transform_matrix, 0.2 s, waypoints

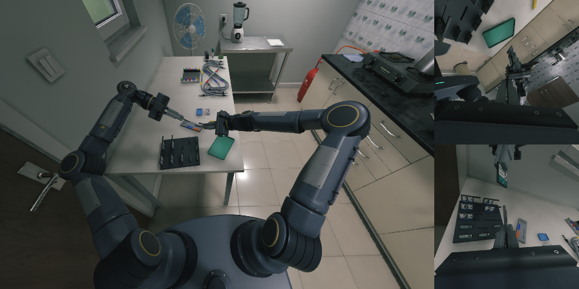R 575 -12 177, 40 80 -45, 88 -19 44, 4. L 559 100 262, -22 -85 -49, 65 -50 58, 2. Camera 48 -8 701, 61 -7 -79, -11 -99 0
right matrix: -0.271 0.878 0.396 0.575 0.570 -0.185 0.800 -0.012 0.776 0.442 -0.450 0.177; gripper: 0.004
left matrix: 0.732 0.646 -0.217 0.559 0.188 -0.497 -0.847 0.100 -0.655 0.579 -0.485 0.262; gripper: 0.002

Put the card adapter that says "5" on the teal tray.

right matrix: -0.364 0.867 0.340 0.573 0.537 -0.103 0.837 -0.022 0.761 0.487 -0.429 0.181; gripper: 0.000
left matrix: 0.732 0.646 -0.215 0.557 0.187 -0.495 -0.849 0.068 -0.655 0.581 -0.483 0.249; gripper: 0.000
